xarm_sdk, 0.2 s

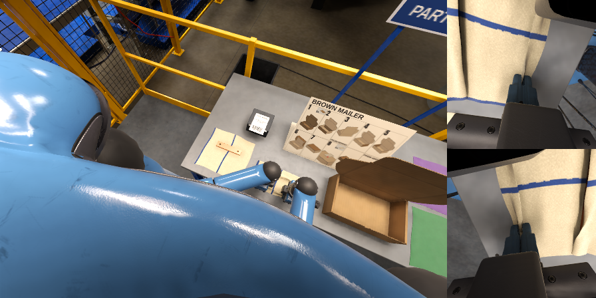R 318 -195 13, 0 0 -100, 100 0 0, 6. L 322 -62 13, 0 -1 -100, -100 -1 0, 3. Base. Camera 82 25 868, 36 17 -92, 42 -91 0
right.set_servo_cartesian([317.9, -194.8, 13.2, -180.0, 0.2, 90.2])
right.set_gripper_position(52)
left.set_servo_cartesian([321.6, -62.3, 13.2, 179.9, -0.3, -89.4])
left.set_gripper_position(26)
base.move(0.0, 0.0, 0.0)

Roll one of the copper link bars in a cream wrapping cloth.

right.set_servo_cartesian([320.2, -195.3, 10.0, -179.9, 0.3, 90.1])
left.set_servo_cartesian([325.7, -61.6, 9.0, 179.9, -0.2, -89.3])
left.set_gripper_position(53)
base.move(0.0, 0.1, 0.0)
